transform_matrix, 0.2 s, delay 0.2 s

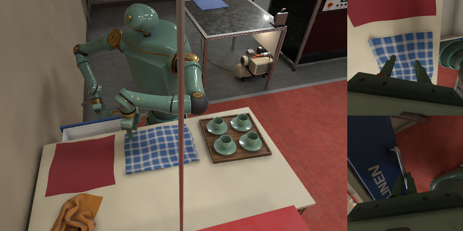R 406 -189 703, 42 49 -76, -49 -59 -65, 10. L 480 194 927, 0 -1 -100, -90 -44 1, 50. Base. Camera 976 823 1774, -57 -44 -69, -59 80 -2
right matrix: 0.765 -0.489 0.420 0.406 -0.644 -0.587 0.490 -0.189 0.007 -0.646 -0.764 0.703; gripper: 0.010
left matrix: 0.443 -0.896 -0.004 0.480 -0.896 -0.443 -0.011 0.194 0.008 0.009 -1.000 0.927; gripper: 0.050
base: 0.000 0.000 0.000

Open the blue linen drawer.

right matrix: 0.760 -0.497 0.418 0.379 -0.649 -0.584 0.487 -0.220 0.002 -0.642 -0.767 0.701; gripper: 0.000
left matrix: 0.443 -0.896 -0.004 0.480 -0.896 -0.443 -0.010 0.194 0.007 0.008 -1.000 0.927
